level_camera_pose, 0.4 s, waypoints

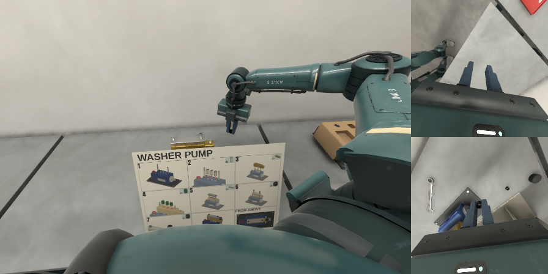R 103 427 469, 1 100 -1, 90 -1 -44, 12. L -541 318 115, -1 100 -1, -50 0 87, 28. Base. Head -30 45. Camera 588, 0 71 71, 100 0 0
R526607367501600499590499456012 L365580279499600499450500587028 B500500500 E500500

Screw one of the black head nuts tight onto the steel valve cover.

R508595360501600499593499538000
